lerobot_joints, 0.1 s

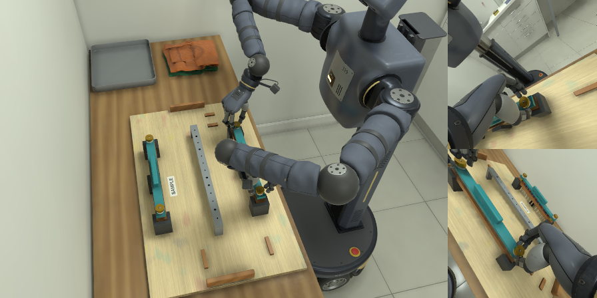R joints 93 45 -111 134 41 -62 79, 424 -85 118, 0 1 -100, 90 44 0, 20, tips 15 28 124, 24 64 125, 7 63 125, -10 43 56, -22 42 51. L joints 94 41 -109 94 122 -95 -126, 424 212 118, 0 0 -100, 100 9 0, 33, tips 15 -23 124, 24 -71 125, 6 -70 125, -10 -40 66, -22 -39 59. Torso joints 688. Base. Camera 721 911 1143, -16 -65 -75, -97 23 1
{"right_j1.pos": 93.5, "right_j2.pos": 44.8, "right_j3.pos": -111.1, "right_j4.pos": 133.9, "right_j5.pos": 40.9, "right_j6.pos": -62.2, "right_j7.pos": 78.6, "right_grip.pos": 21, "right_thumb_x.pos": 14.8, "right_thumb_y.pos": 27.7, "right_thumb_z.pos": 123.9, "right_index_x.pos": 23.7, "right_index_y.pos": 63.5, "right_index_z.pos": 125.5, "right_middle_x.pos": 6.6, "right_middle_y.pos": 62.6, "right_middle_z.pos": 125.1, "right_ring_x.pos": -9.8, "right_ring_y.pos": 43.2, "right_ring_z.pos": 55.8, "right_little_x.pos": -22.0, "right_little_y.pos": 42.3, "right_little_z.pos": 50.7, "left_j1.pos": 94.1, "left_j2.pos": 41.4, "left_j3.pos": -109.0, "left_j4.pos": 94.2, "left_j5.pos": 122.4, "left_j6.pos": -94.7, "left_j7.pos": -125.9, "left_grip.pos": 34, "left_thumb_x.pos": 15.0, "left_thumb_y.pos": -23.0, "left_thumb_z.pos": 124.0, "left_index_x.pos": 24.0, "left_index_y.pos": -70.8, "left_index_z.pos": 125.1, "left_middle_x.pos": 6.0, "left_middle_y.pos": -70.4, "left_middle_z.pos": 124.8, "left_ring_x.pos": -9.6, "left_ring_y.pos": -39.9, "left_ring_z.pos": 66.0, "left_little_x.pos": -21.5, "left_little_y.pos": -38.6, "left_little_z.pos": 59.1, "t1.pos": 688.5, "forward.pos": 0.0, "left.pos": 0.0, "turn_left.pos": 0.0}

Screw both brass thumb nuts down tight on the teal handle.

{"right_j1.pos": 93.5, "right_j2.pos": 44.8, "right_j3.pos": -111.1, "right_j4.pos": 133.9, "right_j5.pos": 41.0, "right_j6.pos": -62.2, "right_j7.pos": 78.5, "right_grip.pos": 5, "right_thumb_x.pos": 14.8, "right_thumb_y.pos": 38.3, "right_thumb_z.pos": 120.9, "right_index_x.pos": 22.8, "right_index_y.pos": 56.9, "right_index_z.pos": 123.3, "right_middle_x.pos": 6.7, "right_middle_y.pos": 59.3, "right_middle_z.pos": 124.1, "right_ring_x.pos": -9.9, "right_ring_y.pos": 42.9, "right_ring_z.pos": 55.9, "right_little_x.pos": -22.0, "right_little_y.pos": 41.3, "right_little_z.pos": 51.7, "left_j1.pos": 94.0, "left_j2.pos": 41.0, "left_j3.pos": -109.0, "left_j4.pos": 94.2, "left_j5.pos": 121.9, "left_j6.pos": -95.4, "left_j7.pos": -127.1, "left_grip.pos": 33, "left_thumb_x.pos": 14.9, "left_thumb_y.pos": -25.0, "left_thumb_z.pos": 124.0, "left_index_x.pos": 24.0, "left_index_y.pos": -68.8, "left_index_z.pos": 125.1, "left_middle_x.pos": 6.0, "left_middle_y.pos": -68.5, "left_middle_z.pos": 124.8, "left_ring_x.pos": -9.6, "left_ring_y.pos": -40.1, "left_ring_z.pos": 65.4, "left_little_x.pos": -21.3, "left_little_y.pos": -38.6, "left_little_z.pos": 59.2, "t1.pos": 688.5, "forward.pos": 0.0, "left.pos": 0.0, "turn_left.pos": 0.0}
